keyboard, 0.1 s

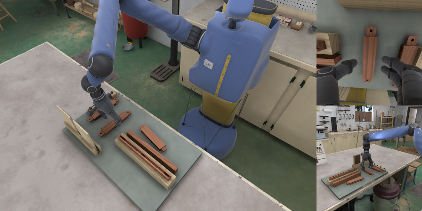R -255 821 605, 11 99 6, -74 4 67, 66, tips 0 -45 177, 15 43 178, -15 44 178. Base. Camera 890, -2 77 64, 100 3 0

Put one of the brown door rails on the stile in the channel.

> d1 f7 e1 x8 thumb 0 2 0 index 0 -3 0 middle 0 -2 0
